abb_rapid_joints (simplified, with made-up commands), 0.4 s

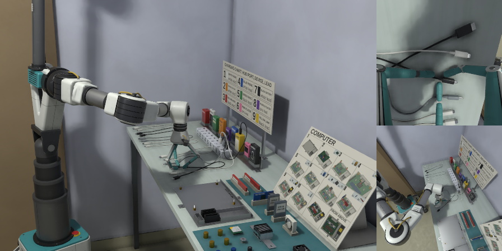R joints 90 83 -102 122 80 -76 -92, 448 -438 -19, -1 0 -100, -67 74 0, 24, tips 0 -18 167, 16 9 168, -16 9 167. Torso joints 293. Base. Camera -619 -1906 796, 57 76 -31, 80 -60 1
MoveAbsJ [89.9,83.0,-102.3,122.1,80.0,-76.4,-91.8], v10, fine, tool0;
g_MoveTo 23.7;
Set_thumb [0.0,-18.2,167.2];
Set_index [16.0,9.1,167.5];
Set_middle [-15.7,9.0,167.2];
Set_torso [292.5];
Set_base [0.0,0.0,0.0];

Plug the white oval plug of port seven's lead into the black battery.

MoveAbsJ [90.9,83.4,-101.2,122.6,81.2,-78.1,-92.1], v30, fine, tool0;
g_MoveTo 24.2;
Set_thumb [0.0,-19.0,167.8];
Set_index [15.8,9.8,167.9];
Set_middle [-15.5,9.1,167.1];
